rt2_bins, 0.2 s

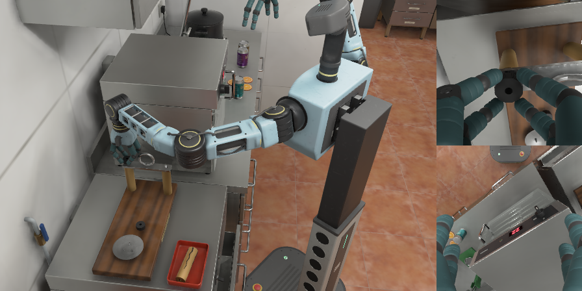R 349 -13 594, 0 0 -100, 0 100 0, 112, tips 19 -66 131, 19 66 131, -19 66 131, -19 -66 131. L 509 505 189, 0 0 -100, -88 -47 0, 14, tips 19 15 131, 19 -15 131, -19 -14 131, -19 14 131. Base. Camera -480 1130 1178, 51 -58 -64, -74 -67 1

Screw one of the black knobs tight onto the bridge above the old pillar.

0 128 128 128 128 128 128 0 128 128 128 128 128 128 128 128 128 128 128 128 128 128 133 128 129 186 197 128 129 128 128 127 128 128 126 128 128 129 128 128 128 128
